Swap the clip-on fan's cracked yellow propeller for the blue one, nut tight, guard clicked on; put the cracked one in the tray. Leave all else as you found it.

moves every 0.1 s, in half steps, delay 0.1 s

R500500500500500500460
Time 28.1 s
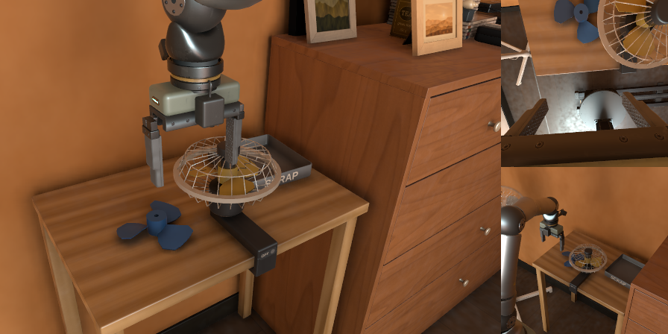C530 R485578381500600500580500560110e554486333

R502500510500500500460
R506500527500500500460
R511500551500500500486
R516502572
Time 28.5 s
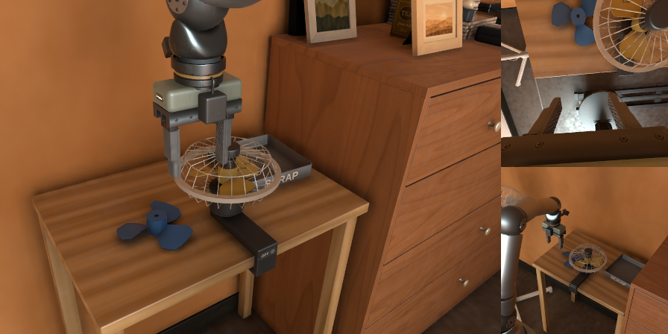C530 R486578385500600500580500560063e554486334

R518502592
R521504604
R523506602
R521510596
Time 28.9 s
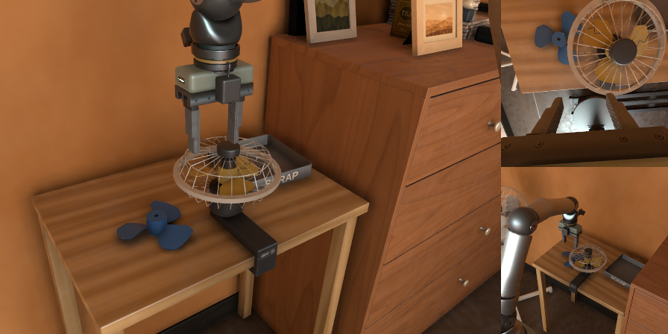C530 R490578406500600500580500560063e551490344

R518512582
R515514566
R511514549
R505518534
